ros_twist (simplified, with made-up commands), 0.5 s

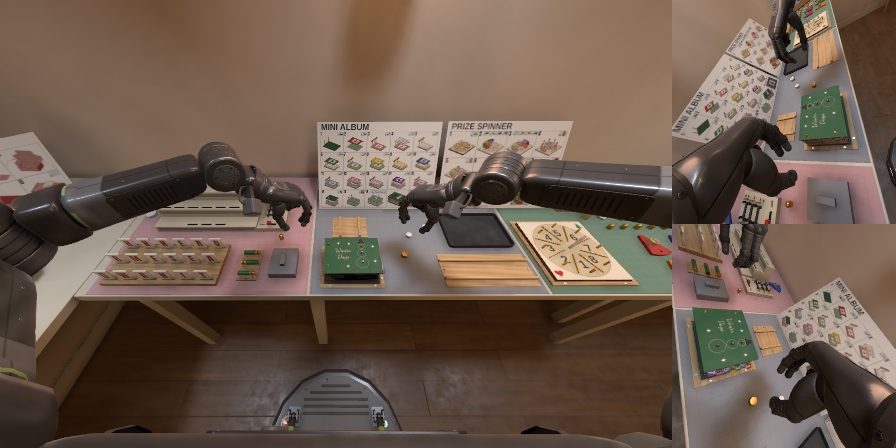R 470 -202 167, 0 0 -100, 75 66 0, 36, tips 15 21 124, 24 71 125, 6 73 125, -10 40 66, -21 39 60. L 465 107 172, -1 0 -100, -50 87 0, 27, tips 15 -25 125, 24 -68 125, 6 -68 126, -10 -40 66, -21 -39 59. Base. Head 0 47. Camera 85 0 601, 66 0 -75, 0 -100 0

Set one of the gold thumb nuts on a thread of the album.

right_twist: {linear: {x: 0.009, y: -0.054, z: 0.011}, angular: {x: 0.01, y: 0.00, z: 0.25}}
right_gripper: {position: 0.030}
right_thumb: {thumb_x: 0.000, thumb_y: -0.006, thumb_z: 0.000}
right_index: {index_x: 0.000, index_y: 0.000, index_z: 0.000}
right_middle: {middle_x: 0.000, middle_y: 0.002, middle_z: 0.000}
right_ring: {ring_x: 0.002, ring_y: 0.000, ring_z: 0.000}
right_little: {little_x: 0.000, little_y: 0.000, little_z: 0.000}
left_twist: {linear: {x: 0.000, y: -0.001, z: 0.001}, angular: {x: 0.00, y: 0.00, z: 0.00}}
left_gripper: {position: 0.028}
left_thumb: {thumb_x: 0.000, thumb_y: 0.000, thumb_z: 0.000}
left_index: {index_x: 0.000, index_y: 0.000, index_z: 0.000}
left_middle: {middle_x: 0.000, middle_y: 0.000, middle_z: 0.000}
left_ring: {ring_x: 0.000, ring_y: 0.000, ring_z: 0.000}
left_little: {little_x: 0.000, little_y: 0.000, little_z: 0.000}
cmd_vel: {linear: {x: 0.000, y: 0.000}, angular: {z: 0.000}}
head: {pan: 0.00, tilt: 0.00}
